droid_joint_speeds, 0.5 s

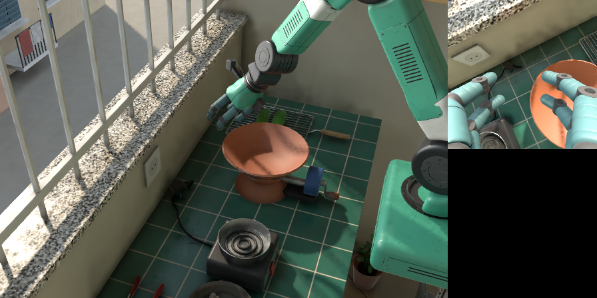R joints 15 28 121 31 0 70, 577 -138 295, 50 -14 -85, -41 -91 -10, 60, tips 18 -41 147, 18 34 146, -18 34 146, -18 -34 146. Torso joints 931. Camera 216 909 1073, 26 -74 -62, -94 -34 2

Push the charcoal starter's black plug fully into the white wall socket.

[-0.30, 0.66, -0.39, 1.00, -0.40, -0.57, 0.54, 0.000, -0.013, 0.003, 0.000, 0.038, 0.009, 0.000, 0.038, 0.009, 0.000, -0.038, 0.009, 0.000]
